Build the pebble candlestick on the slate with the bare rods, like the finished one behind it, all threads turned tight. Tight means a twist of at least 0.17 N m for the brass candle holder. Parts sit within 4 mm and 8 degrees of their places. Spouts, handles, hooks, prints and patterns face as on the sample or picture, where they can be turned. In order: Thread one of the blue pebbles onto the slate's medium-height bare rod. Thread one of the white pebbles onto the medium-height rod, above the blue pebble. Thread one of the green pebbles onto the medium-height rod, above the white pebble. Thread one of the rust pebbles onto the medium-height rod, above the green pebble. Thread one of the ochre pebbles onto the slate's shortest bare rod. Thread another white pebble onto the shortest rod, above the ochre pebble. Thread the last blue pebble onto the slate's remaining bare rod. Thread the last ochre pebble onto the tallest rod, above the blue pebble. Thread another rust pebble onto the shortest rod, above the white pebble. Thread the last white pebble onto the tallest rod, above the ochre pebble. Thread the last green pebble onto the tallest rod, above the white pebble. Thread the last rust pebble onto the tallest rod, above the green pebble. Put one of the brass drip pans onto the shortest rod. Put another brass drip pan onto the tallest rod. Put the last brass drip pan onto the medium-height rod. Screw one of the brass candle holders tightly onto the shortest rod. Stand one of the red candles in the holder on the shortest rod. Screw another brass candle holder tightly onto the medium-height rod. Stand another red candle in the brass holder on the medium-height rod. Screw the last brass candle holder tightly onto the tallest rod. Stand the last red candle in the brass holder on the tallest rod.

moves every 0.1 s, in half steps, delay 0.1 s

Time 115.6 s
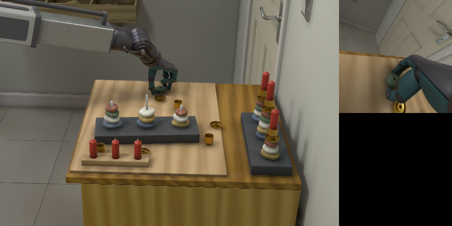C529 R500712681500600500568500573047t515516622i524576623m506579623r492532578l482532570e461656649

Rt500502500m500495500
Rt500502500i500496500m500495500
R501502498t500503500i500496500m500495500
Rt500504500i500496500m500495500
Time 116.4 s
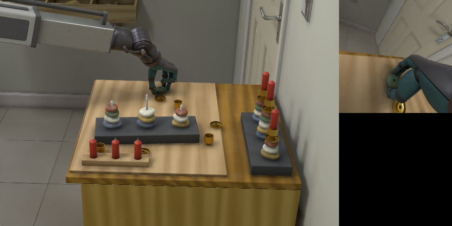C529 R500711681500600500568500573039t515517622i523570623m506571623r492532578l482532570e461656649

Rt501518496i499492499m500493498r500499496l502499496
Ri499492499r500499496
Ri499491499m499492498r500499496l502499496
Rr500499496l502499496
Rt502516496r500499496l501499496
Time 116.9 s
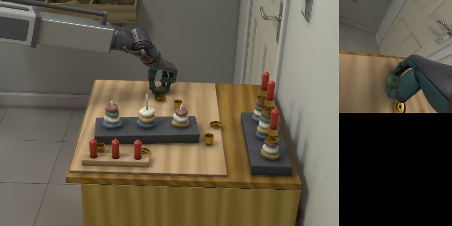C529 R500712680500600500568500573035t515520622i524569623m507571623r492531575l483531567e461656649

Rr500499496l501499496
R501500498r500499496
R501488496r500499496l500500497
R501474490r500499496
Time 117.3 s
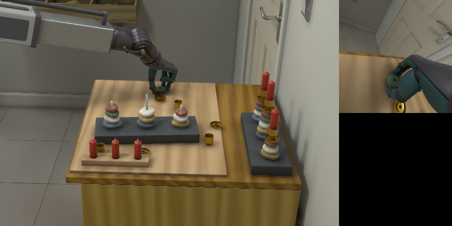C529 R500712681500600500568500573035t515520622i524569623m506571623r492529570l484530561e461656649

R498460472
R495450448i499491498r500500496l500501499
R491448423
R490448406
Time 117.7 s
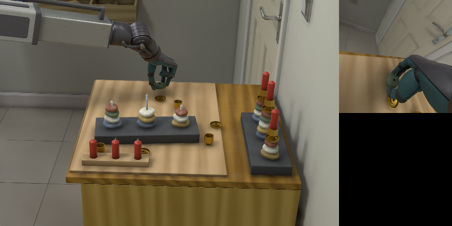C529 R499704675500600500568500573035t515520622i524569623m506571623r492528566l483530558e460650644

R489450400
R489452397
R489454397
R490456399
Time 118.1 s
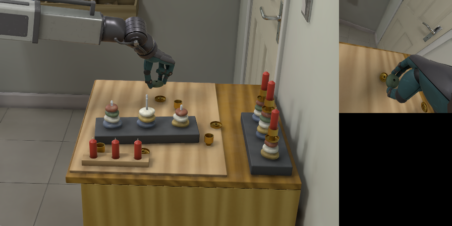C529 R497694655500600501568500573035t515520622i524569623m506571623r492528565l483531557e456640626

R490454399
R489454397
R489454397
R489456400
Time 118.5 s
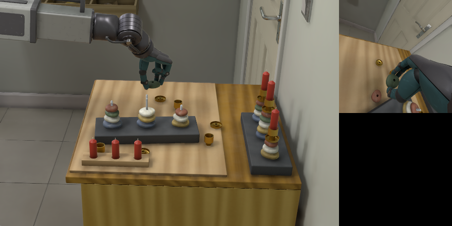C529 R495684634500600501568500573035t515520622i524569623m506571623r492528565l483531557e453632609

R491462404
R491470413
R493488435
R496504459
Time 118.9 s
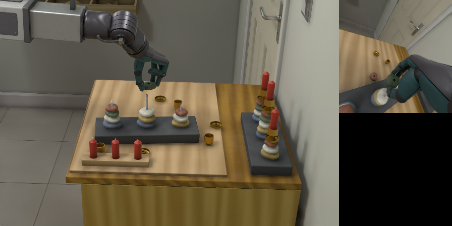C529 R492676614500600501568500573035t515520622i524569623m506571623r492528565l483531557e451626592

R500508482
hold
hold
R500500500
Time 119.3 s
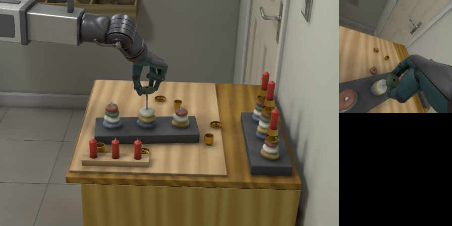C529 R492677608500600500568500573035t515520622i524569623m506571623r492528565l483531557e450626588

hold
hold
hold
R502502501
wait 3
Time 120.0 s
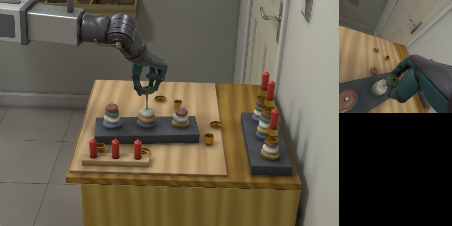C529 R491677609500600500568500573035t515520622i524569623m506571623r492528565l483531557e450626588

R501502498502500501500
R501506498
R501508498500500503500
R503508500
R503506500
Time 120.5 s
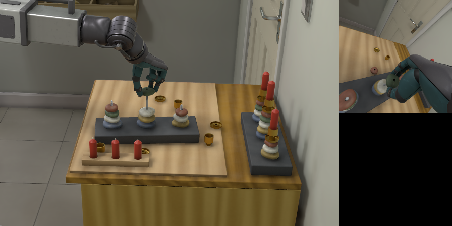C529 R491678609498600500568501573035t515520622i524569623m506571623r492528565l483531557e451627588

R501506498
R500506500
R500506500
hold
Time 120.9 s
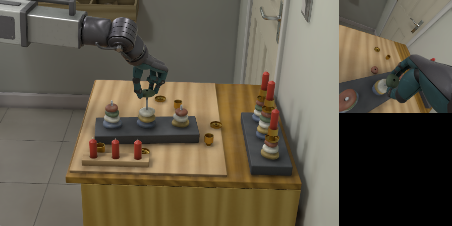C529 R492679609498600500568501573035t515520622i524569623m506571623r492528565l483531557e451628588

hold
hold
R501516498
R501532498
R501540498
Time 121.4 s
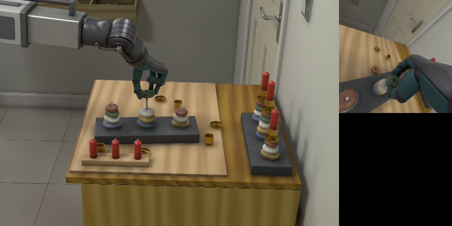C529 R492681609498600500568501573035t515520622i524569623m506571623r492528565l483531557e451629588

R500540500
R500534500
R500522500
R501510498
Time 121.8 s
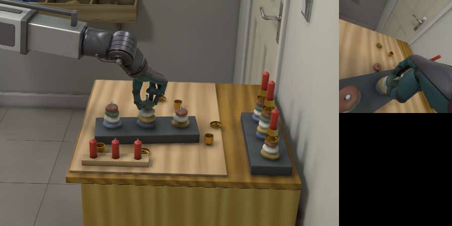C529 R491689609498600500568501573035t515520622i524569623m506571623r492528565l483531557e451636588

hold
hold
Rt501516497i498490498m501493498r499501498l501500500
Rt501512498i499493499m501495499r500500498
